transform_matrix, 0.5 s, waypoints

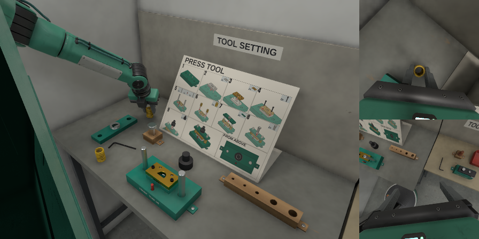R 453 -153 300, 29 30 -91, 73 -69 0, 110. L 520 669 36, 31 27 -91, 69 -73 2, 28. Base. Camera 150 -91 555, 47 68 -56, 82 -57 0
right matrix: 0.621 0.727 0.291 0.453 0.660 -0.686 0.305 -0.153 0.422 0.003 -0.907 0.300; gripper: 0.110
left matrix: 0.658 0.686 0.311 0.520 0.630 -0.727 0.273 0.669 0.414 0.016 -0.910 0.036; gripper: 0.028
base: 0.000 0.000 0.000

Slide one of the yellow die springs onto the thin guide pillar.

right matrix: 0.621 0.727 0.291 0.453 0.660 -0.686 0.306 -0.153 0.423 0.002 -0.906 0.300
left matrix: 0.630 0.721 0.289 0.501 0.662 -0.692 0.287 0.636 0.407 0.010 -0.913 0.092; gripper: 0.014
